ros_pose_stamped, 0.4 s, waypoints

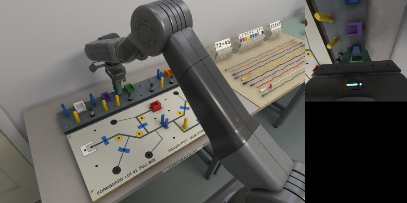R 740 65 32, 0 0 -100, 100 0 0, 31. Base. Camera 100 306 591, 60 -41 -69, -55 -83 2
pose: {position: {x: 0.7398, y: 0.0650, z: 0.0316}, orientation: {x: -0.707, y: -0.708, z: 0.000, w: 0.001}}
gripper: {position: 0.0310}
base: {forward: 0.0000, left: 0.0000, turn_left: 0.000}

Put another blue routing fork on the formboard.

pose: {position: {x: 0.7337, y: 0.0652, z: 0.0730}, orientation: {x: -0.667, y: -0.745, z: 0.001, w: 0.001}}
gripper: {position: 0.0003}
base: {forward: 0.0001, left: -0.0001, turn_left: 0.000}
